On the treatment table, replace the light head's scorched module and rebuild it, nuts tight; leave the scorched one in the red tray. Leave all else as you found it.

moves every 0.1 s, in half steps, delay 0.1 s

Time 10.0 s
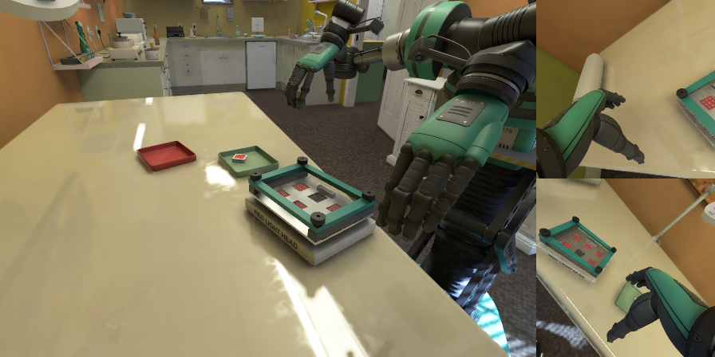C528 R530543437500600501419500441096t515488623i521606624m504606625r487607622l472604602e569531526 L547548326500600500581500559096t515512623i521394624m504394625r487393622l472396602e633553341

hold
R502492501 L500492500
R502478501e501494494 L502476501e500480511
R502460501499500502500e501482492 L502458501499500502500e503462519
R502446501e501466494 L501444503e503448519
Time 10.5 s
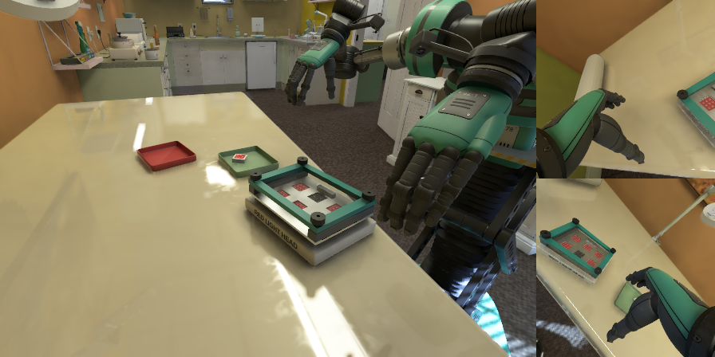C528 R530539437500600500419500441096t515488623i521606624m504606625r487607622l472604602e568530526 L547545326500600500581500559096t515512623i521394624m504394625r487393622l472396602e633551342

R504446502e498458495 L504446502e499448517
R500450500e498456495 L500450500e500450515
R498458499e502460496 L498460499e502454514
R499464497e502466496 L499466497e504456515
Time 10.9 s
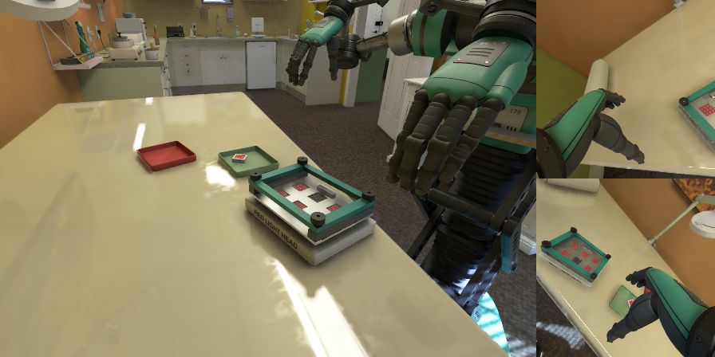C528 R530528438499600500419499442096t515488623i521606624m504606625r487607622l472604602e568522525 L547533326500600500581500559096t515512623i521394624m504394625r487393622l472396602e633540345

R499472497e506472496 L501474498501500498500e506460516
R498486499500500500500e506486496 L500490500e505476513
Re502500496 Le503496508
hold
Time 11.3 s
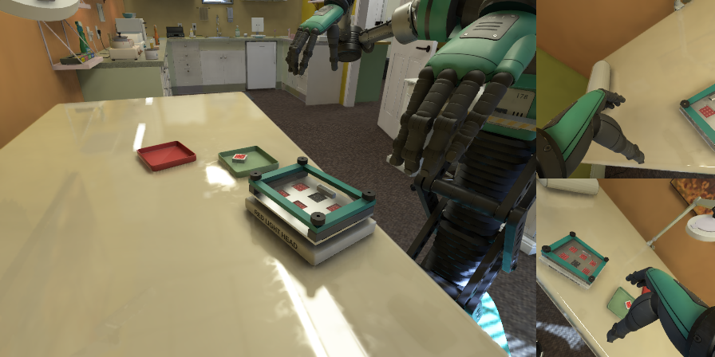C528 R530523437499600500419500442096t515488623i521606624m504606625r487607622l472604602e569516524 L547529326500600500581499559096t515512623i521394624m504394625r487393622l472396602e634532348

hold
R500496500500500500500
hold
R502498501 B503497500
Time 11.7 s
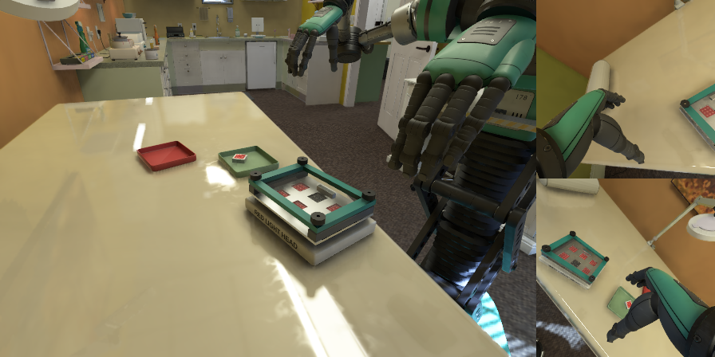C528 R530524437500600501419500442096t515488623i521606624m504606625r487607622l472604602e569516524 L547529326500600500581499559096t515512623i521394624m504394625r487393622l472396602e634533349

B510490499
B518482498
B525475498
B531469498
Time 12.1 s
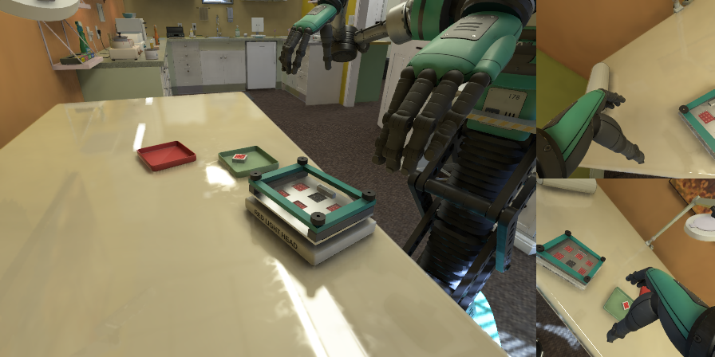C528 R524523439499600501419500442096t515488623i521606624m504606625r487607622l472604602e564516525 L541529327500600500581500558096t515512623i521394624m504394625r487393622l472396602e628533349

B535465497
B536463497
B536463497
B534465497
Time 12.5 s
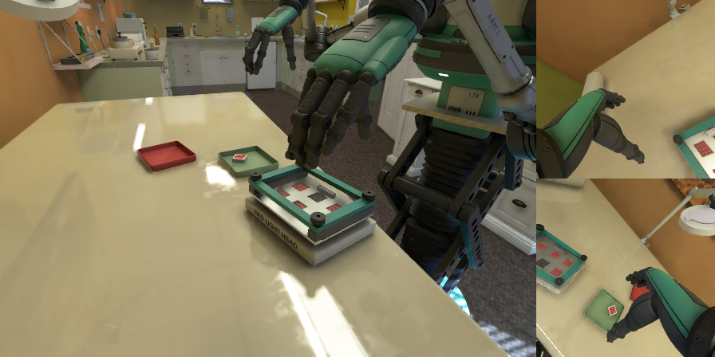C528 R501524443500600501418500442096t515488623i521606624m504606625r487607622l472604602e544516529 L517529332500600500582499558096t515512623i521394624m504394625r487393622l472396602e607533353

B531469497
B526474498
B519481498
B511489499
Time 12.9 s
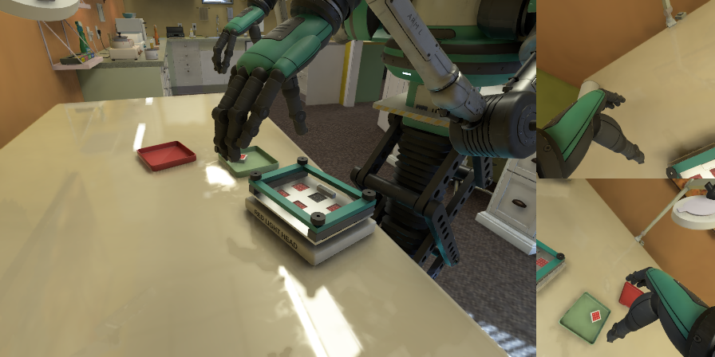C528 R483524448500600500418500443096t515488623i521606624m504606625r487607622l472604602e526516533 L498529336501600500582499557096t515512623i521394624m504394625r487393622l472396602e588532356

hold
hold
hold
hold
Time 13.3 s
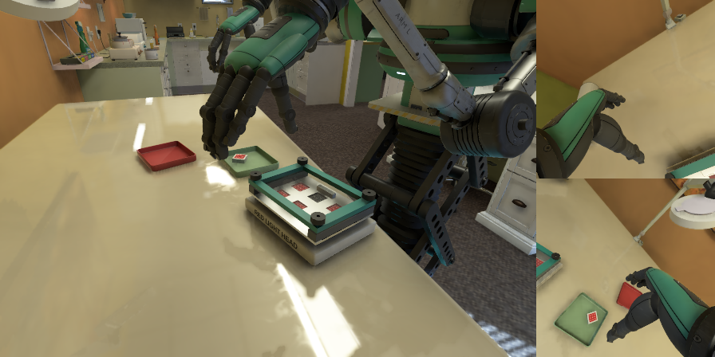C528 R482524448500600500418500443096t515488623i521606624m504606625r487607622l472604602e522516533 L497529336500600500582500557096t515512623i521394624m504394625r487393622l472396602e584532357

hold
hold
E512510
E533527
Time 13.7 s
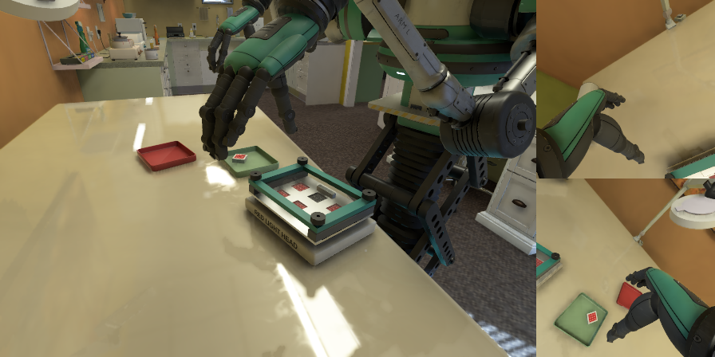C528 R481524448500600500418500443096t515488623i521606624m504606625r487607622l472604602e522516533 L496529336501600500582499557096t515512623i521394624m504394625r487393622l472396602e584532357

E550541
E549540
hold
hold
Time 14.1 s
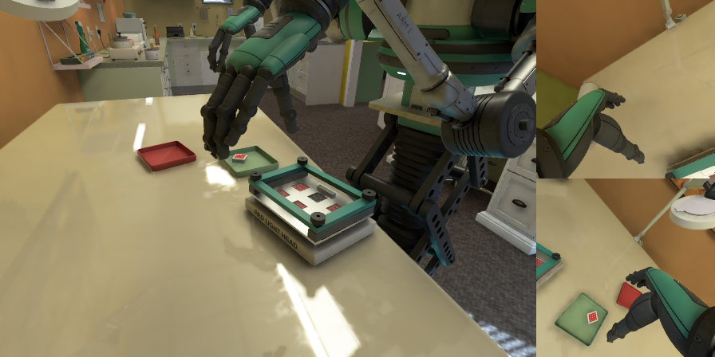C528 R482524448500600500418500443096t515488623i521606624m504606625r487607622l472604602e522516533 L497529336500600500582500557096t515512623i521394624m504394625r487393622l472396602e584532357

hold
hold
hold
hold
hold
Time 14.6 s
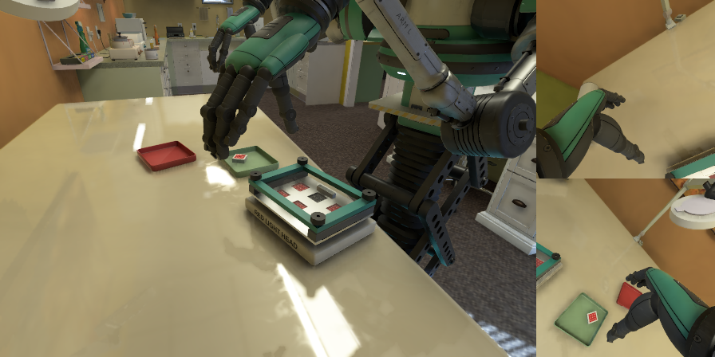C528 R482524448500600500418500443096t515488623i521606624m504606625r487607622l472604602e522516533 L497529336500600500582500557096t515512623i521394624m504394625r487393622l472396602e584532357

hold
Li501500500r500507501l500501500
Li502500500m501500500r500533498l502518507
Lm502500500r502561474l505549500
Li502500500r502555453l507563475
Lr504532452l505544455
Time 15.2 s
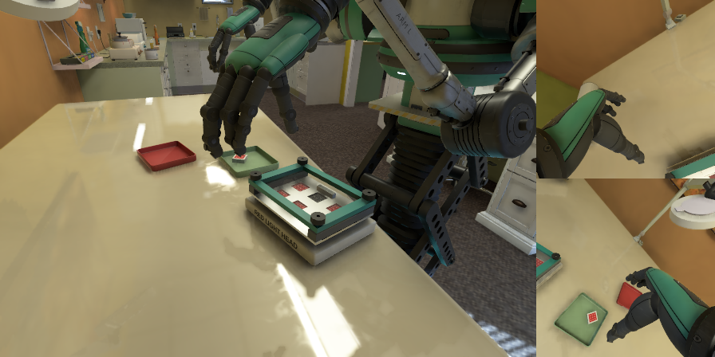C528 R482524448500600500418500443096t515488623i521606624m504606625r487607622l472604602e522516533 L497529336500600500582500557096t515512623i523395624m505394625r486429618l473417609e584532357

Lr502506471l503516461
Lr500501491l501501481
Lr500500494l501500493
Ll501500495
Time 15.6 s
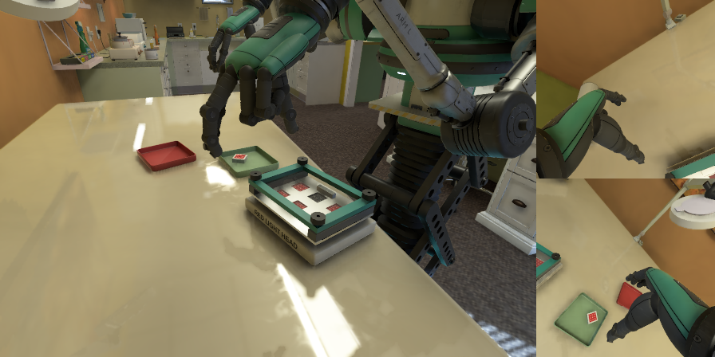C528 R482524448500600500418500443096t515488623i521606624m504606625r487607622l472604602e522516533 L497529336500600500582500557096t515512623i524395624m506394625r490459570l478461564e584532357

Ri501500500r500494501l500499500 Lr500500498l501500498
Ri502500500m501500500r500467498l502482507 Lr500500499l500500499
Rm502500500r502438474l505451500
Ri502500500m502500500r502444453l507437475
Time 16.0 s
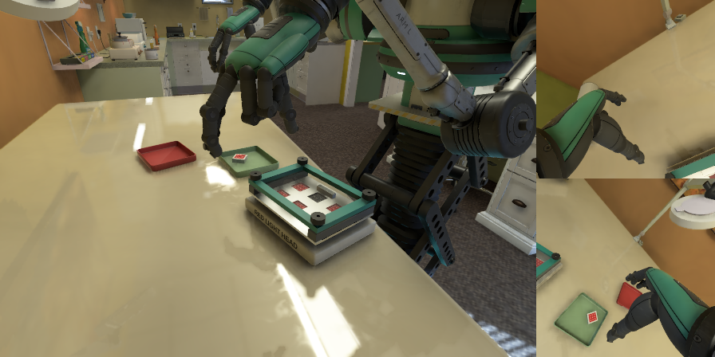C528 R482524448500600500418500443096t515488623i522605624m504606625r487596623l472600604e522516533 L497529336500600500582500557096t515512623i524395624m506394625r490460567l479461560e584532357

Rr503468451l505456455
Rl503483458
Rr500499490l500499479
Rl501500496
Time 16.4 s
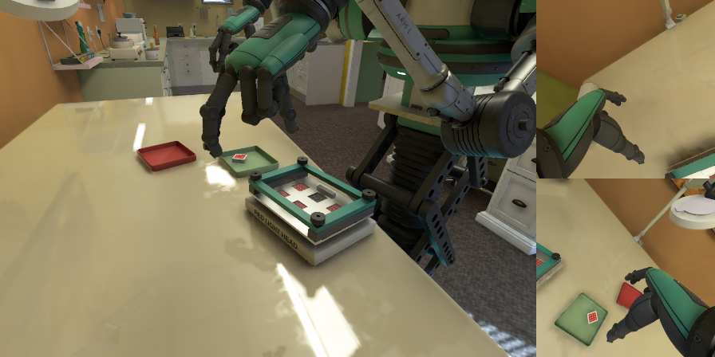C528 R482524448500600500418500443096t515488623i524605624m506606625r490539572l478538567e522516533 L497529336500600500582500557096t515512623i524395624m506394625r490460566l479461560e584532357

Rr501500498l501500498 L500498500
L497494498494502501500
Rr500500498 L492484494485506504500
L487472491475512507500
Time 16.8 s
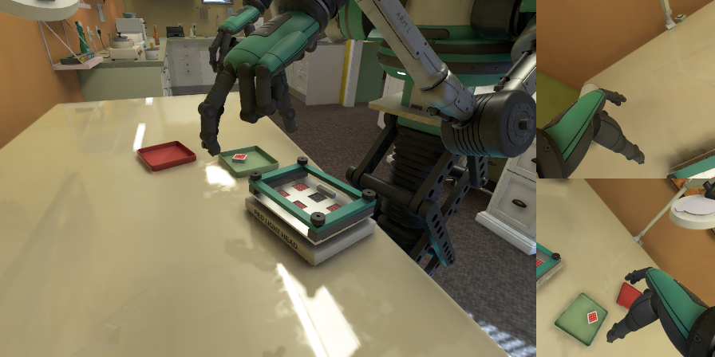C528 R482524448500600500418500443096t515488623i524605624m506606625r491539568l479538560e522516533 L496528336500600497583502556096t515512623i524395624m506394625r490460566l479461560e584532357

Rr500501499 L481460489463516511500e501496496
L475448490450520512500e500496497
Rr500501499 L470436494440524512500e501494491
L468424497433528512500e505494486
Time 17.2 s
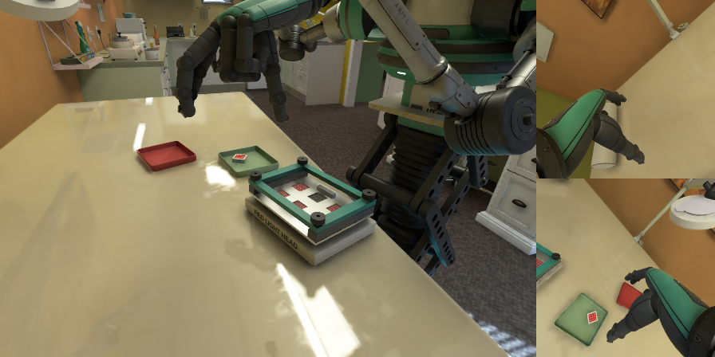C528 R482524448500600501418500443096t515488623i524605624m506606625r490540567l479539560e522516533 L491519332491594468588523541096t515512623i524395624m506394625r490460566l479461560e584531356

L467420501426530512500e507494483
L466420510420532510500e513496482
L466430518417532508500e515498481
L466442525417532508500e519502479
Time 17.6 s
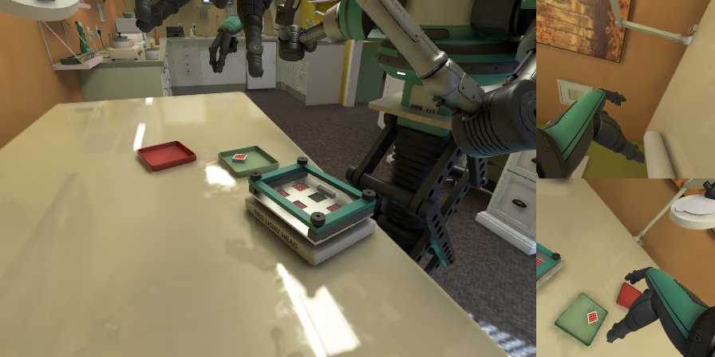C528 R482524448500600501418500443096t515488623i524605624m506606625r490540567l479539560e522516533 L483500332472562426591542501096t515512623i524395624m506394625r490460566l479461560e585529352

L466460528417532503500e526504477
L468476529417532500500e530504475
L469488527415532499500e535502471
L474502526413532498500e537502468
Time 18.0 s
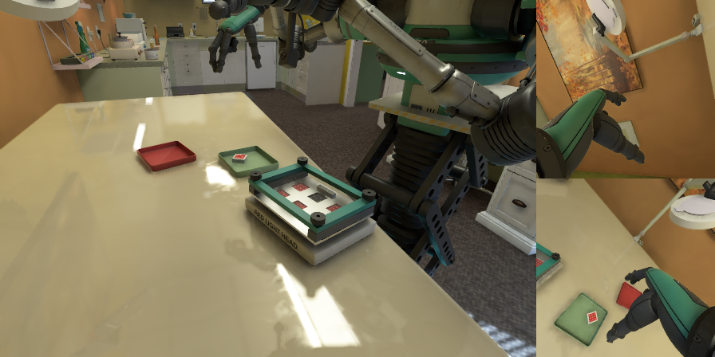C528 R482524448500600500418500443096t515488623i524605624m506606625r490540567l479539560e522516533 L475490337452509413585529456096t515512623i524395624m506394625r490460566l479461560e589529348

L483510525407530496500e542498464
L492514526399528498500e545492461
L503516531389528498500e546484459
L515520542381530500500e547476457
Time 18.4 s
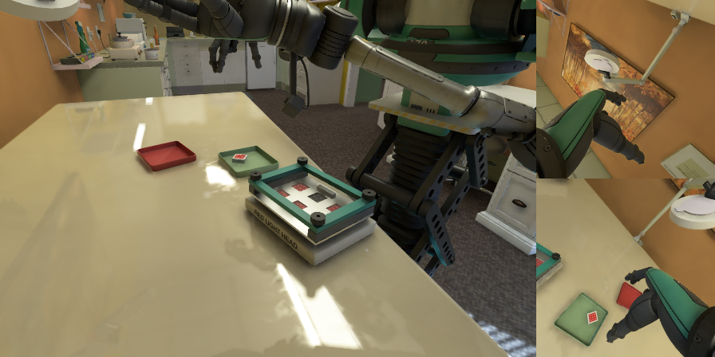C528 R482524448500600500418500443096t515488623i524605624m506606625r490540567l479539560e522516533 L471490344435454439573484434096t515512623i524395624m506394625r490460566l479461560e598529340

L527526553372532501500
L540540565361534503500
L556558573355540506500
L571576576352546506500
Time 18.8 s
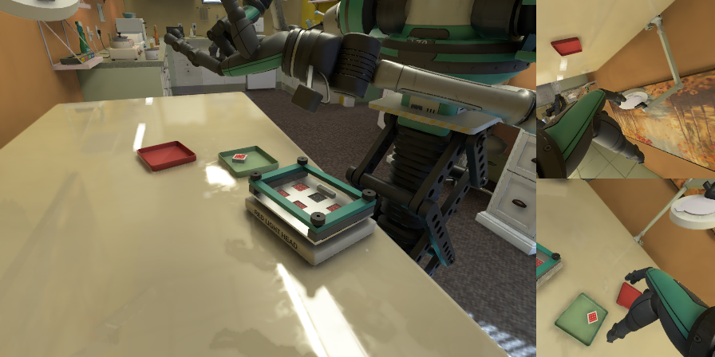C528 R482524448500600500418500443096t515488623i524605624m506606625r490540567l479539560e522516533 L477496360430431518560429463096t515512623i524395624m506394625r490460566l479461560e608523331

L584590568352550506500
L592598550356552504500
L592598523366552504500
L587590495377548502500
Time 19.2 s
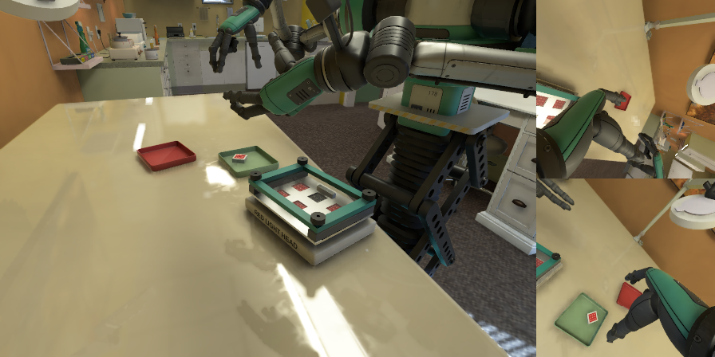C528 R482524448500600500418500443096t515488623i524605624m506606625r490540567l479539560e522516533 L496518376453493588560424526096t515512623i524395624m506394625r490460566l479461560e616511324

L581578471386544499500
L573562451396538495500
L566546437404534494500
L558530428413528492500
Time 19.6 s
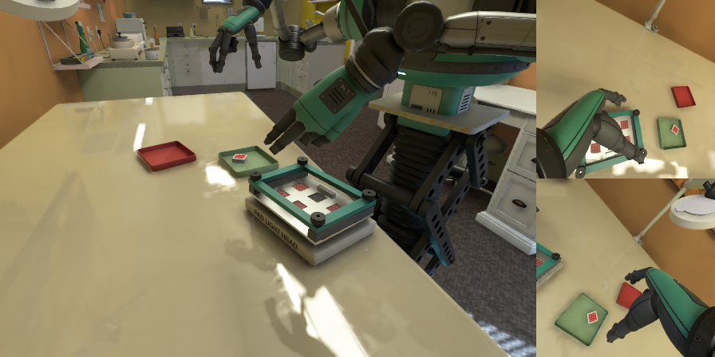C528 R482524448500600500418500443096t515488623i524605624m506606625r490540567l479539560e522516533 L515537368480565574571458556096t515512623i524395624m506394625r490460566l479461560e623501321

L549516427421522494500
L542506429431518493500
L538498436441514493500
L532490444450510494500
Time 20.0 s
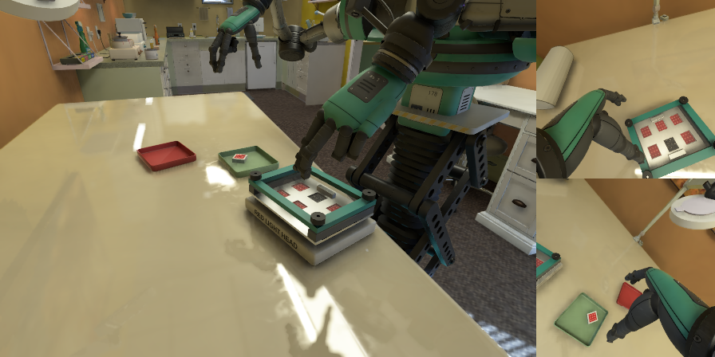C528 R482524448500600500418500443096t515488623i524605624m506606625r490540567l479539560e522516533 L526542351494595530579486560096t515512623i524395624m506394625r490460566l479461560e628495319

L524488456460508494500
L519488467469506495500e504482501
L513490475478504497500
L508494486487502498500
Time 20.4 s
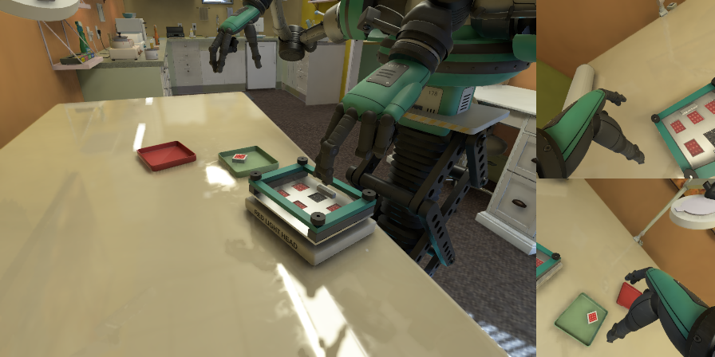C528 R482524448500600501418500443096t515488623i524605624m506606625r490540567l479539560e522516533 L531540341499600503582499558096t515512623i524395624m506394625r490460566l479461560e630492319

hold
hold
hold
hold
R498498496499498504500
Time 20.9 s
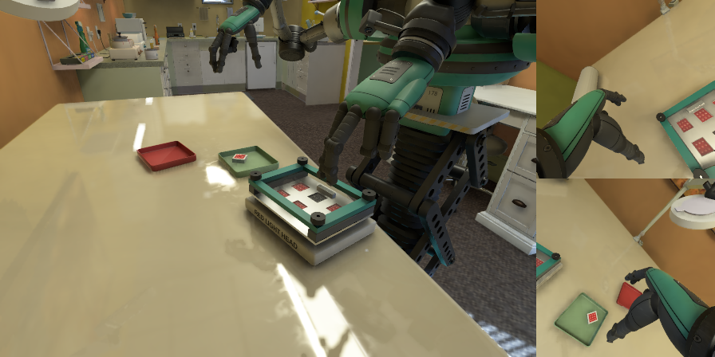C528 R482524448500600501418500443096t515488623i524605624m506606625r490540567l479539560e522516533 L532539339500600500582500557096t515512623i524395624m506394625r490460566l479461560e631491319

R492496490497496508500
R487492481495494514500
R481488475495490521500
R478484465493486527500e496508492
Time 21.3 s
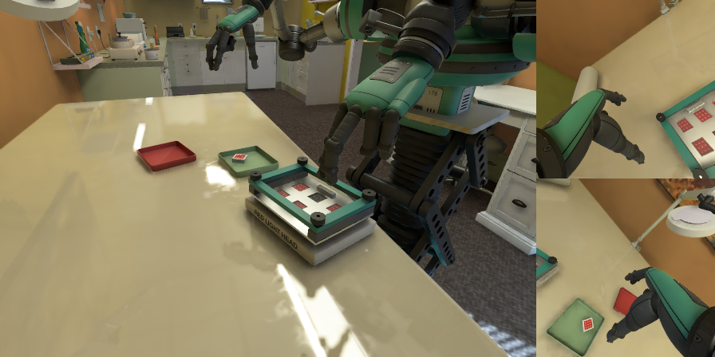C528 R479522445492600498420492440096t515488623i524605624m506606625r490540567l479539560e522516533 L532539339500600500582500557096t515512623i524395624m506394625r490460566l479461560e631491319

R475480458493482531500e494512488
R476472451492480539500e492510490
R476466444491476548500
R478458438491472555500
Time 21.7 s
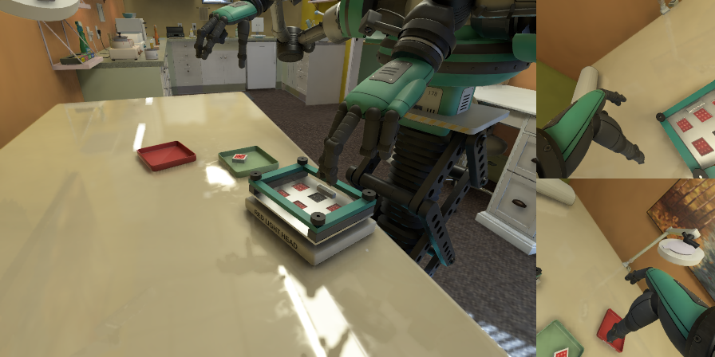C528 R473517435467594491434471431096t515488623i524605624m506606625r490540567l479539560e521517531 L532540339500600500582500557096t515512623i524395624m506394625r490460566l479461560e631491319

R484450432494468561500
R493444427496466568500
R502440421501464576500
R510440416506462585500
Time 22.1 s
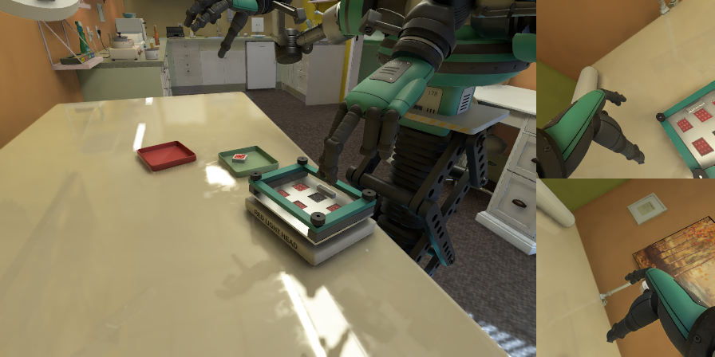C528 R468506420432570477472446420096t515488623i524605624m506606625r490540567l479539560e518518528 L532539339500600500582500557096t515512623i524395624m506394625r490460566l479461560e631491319

R517450417513462590500e483504476
R519468421519466591500e482498477
R518486425526472592500e480496473
R517502427531476592500e478496472
